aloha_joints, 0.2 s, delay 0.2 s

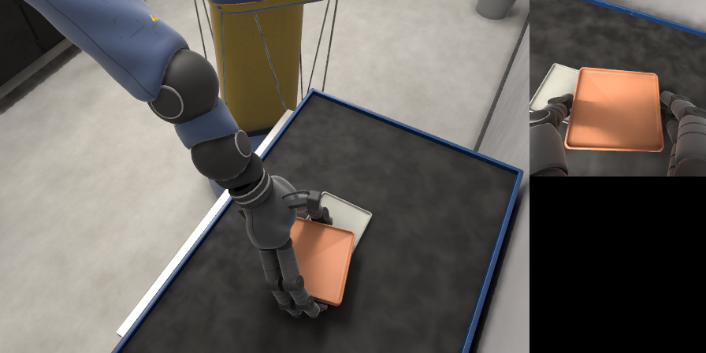R joints -60 142 42 101 -25 13 -172, 896 -158 33, 31 44 -84, 85 -52 4, 142, tips 0 -83 177, 15 81 179, -15 81 178. Torso joints 680. Camera 1174 -307 697, -57 14 -81, 25 97 -1
[-1.041, 2.486, 0.739, 1.764, -0.429, 0.224, -2.997, 0.93, 0.000, -0.083, 0.177, 0.015, 0.081, 0.179, -0.015, 0.081, 0.178, 0.680]

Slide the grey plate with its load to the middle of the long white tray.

[-1.021, 2.508, 0.664, 1.753, -0.328, 0.270, -3.008, 0.93, 0.000, -0.083, 0.177, 0.015, 0.081, 0.179, -0.015, 0.081, 0.178, 0.680]
